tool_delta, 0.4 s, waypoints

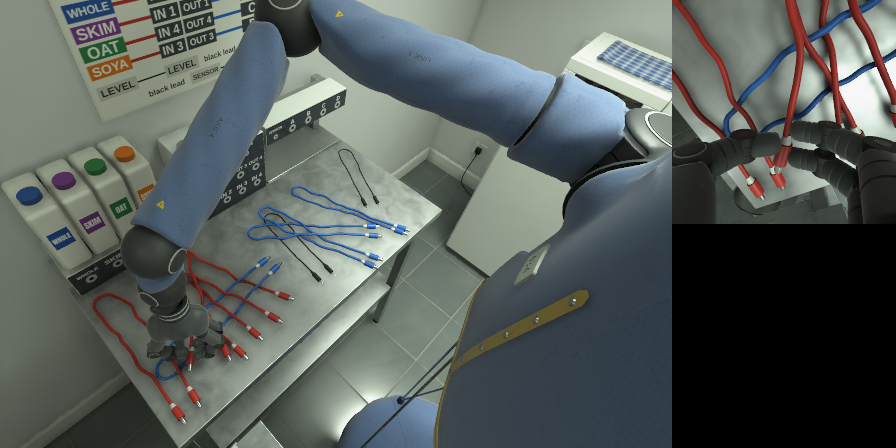R -232 860 313, 1 100 -8, 96 1 29, 6, tips 0 -14 158, 15 15 159, -15 14 159. Base. Camera 898, 8 77 63, 100 -10 0

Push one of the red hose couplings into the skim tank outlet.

R532481467509482559494t500509495i500494497m500491496 B500500500
